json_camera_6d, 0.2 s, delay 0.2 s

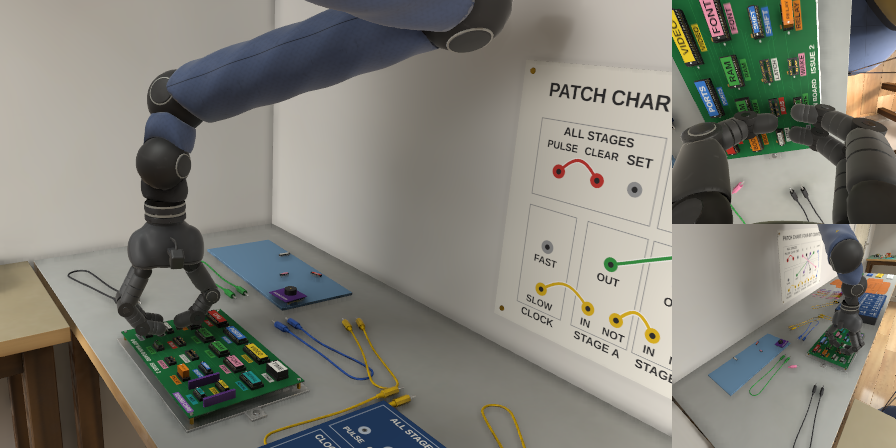R -262 163 1001, -5 95 29, -93 7 -37, 13, tips 0 -19 159, 15 17 160, -15 17 160. Camera 507, 4 -95 -30
{"arm": {"position": [-0.262, 0.163, 1.001], "rotation": [0.373, 0.290, -0.882, -0.927, 0.069, -0.369], "gripper": 0.013, "thumb": [0.000, -0.019, 0.159], "index": [0.015, 0.017, 0.160], "middle": [-0.015, 0.017, 0.160]}}

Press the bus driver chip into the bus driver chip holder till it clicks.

{"arm": {"position": [-0.198, 0.127, 1.089], "rotation": [0.502, 0.279, -0.819, -0.863, 0.109, -0.493], "gripper": 0.013, "thumb": [0.000, -0.019, 0.159], "index": [0.015, 0.017, 0.160], "middle": [-0.015, 0.017, 0.160]}}
